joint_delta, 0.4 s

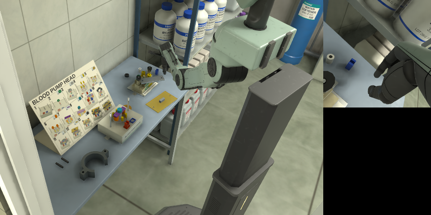R joints 26 40 47 -25 -59 44, 720 -380 81, 0 0 -100, 45 -89 0, 11, tips 20 35 148, 21 78 150, 8 53 89, -13 48 79. Torso joints 784. Base. Camera -391 809 1257, 50 -54 -68, -66 -74 10

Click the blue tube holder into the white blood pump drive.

R498509476494511509501t500500500i500500500m500500500r500501500 B511500500
